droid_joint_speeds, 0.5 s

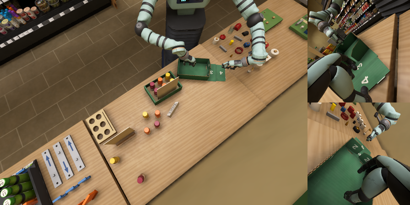R joints 72 38 -59 88 104 -69 -3, 523 -10 79, 0 -1 -100, 20 98 -1, 34, tips 13 9 104, 12 73 106, 5 37 62. L joints 53 50 -31 63 139 -105 -53, 541 268 44, -2 -15 -99, 12 98 -15, 28, tips 13 -11 90, 13 -68 91, 5 -36 63. Torso joints 220. Base. Camera 1104 -210 956, -32 -6 -95, 0 100 -6

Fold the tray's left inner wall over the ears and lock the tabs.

[-0.21, 0.21, 0.07, 0.11, 0.04, 0.04, -0.22, 0.56, 0.000, 0.000, 0.000, 0.000, -0.002, 0.000, 0.000, 0.000, 0.000, -0.17, 0.09, 0.10, 0.05, 0.17, -0.05, -0.09, 0.65, 0.000, 0.000, 0.000, 0.000, 0.000, 0.000, 0.000, 0.000, 0.000, 0.000, 0.000, 0.000, 0.000]
